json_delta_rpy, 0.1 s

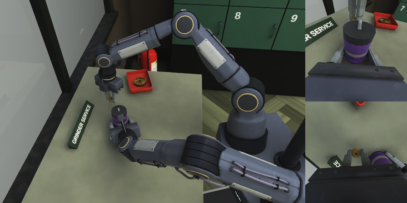R 543 -443 57, 0 0 -100, -73 69 0, 25. L 523 -333 15, 8 -91 -42, -100 -9 0, 68. Base. Camera 540 377 845, -15 -69 -71, -97 22 -1

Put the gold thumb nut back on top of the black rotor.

{"right": {"position": {"x": -1.0, "y": 7.1, "z": 8.3}, "rotation": {"roll": -0.1, "pitch": -0.1, "yaw": 10.1}, "grip": 0.00}, "left": {"grip": 0.53}}
